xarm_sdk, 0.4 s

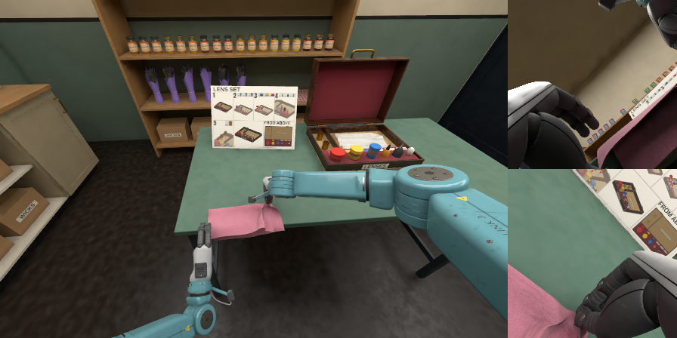R 577 -99 31, 0 0 -100, 100 0 0, 0, tips 18 43 123, 21 51 125, 6 46 125. L 476 114 1, 97 0 -26, -26 0 -97, 52, tips 15 -14 124, 21 -81 125, 4 -82 125. Base. Head -5 42. Camera 131 -7 594, 74 -6 -67, -9 -100 0
right.set_servo_cartesian([577.4, -99.4, 31.5, 179.7, 0.0, 90.2])
right.set_gripper_position(0)
right.move_thumb(18.4, 42.6, 123.2)
right.move_index(20.8, 51.0, 125.4)
right.move_middle(6.5, 46.1, 124.5)
left.set_servo_cartesian([475.9, 114.1, 0.8, -105.0, -0.1, -89.9])
left.set_gripper_position(463)
left.move_thumb(15.3, -14.3, 124.4)
left.move_index(21.0, -80.9, 125.2)
left.move_middle(4.0, -82.1, 125.3)
base.move(0.0, 0.0, 0.0)
head.move(-4.9, 42.0)

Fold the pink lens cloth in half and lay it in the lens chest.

right.move_thumb(18.8, 67.2, 110.7)
right.move_index(19.5, 31.9, 116.3)
right.move_middle(5.1, 38.4, 119.9)
left.set_servo_cartesian([474.4, 113.1, 0.8, -105.0, -0.1, -89.9])
left.set_gripper_position(409)
left.move_thumb(15.3, -18.0, 124.3)
left.move_index(21.0, -77.7, 125.2)
left.move_middle(4.0, -79.5, 125.3)
base.move(0.2, 0.1, 0.0)
head.move(-4.8, 42.0)
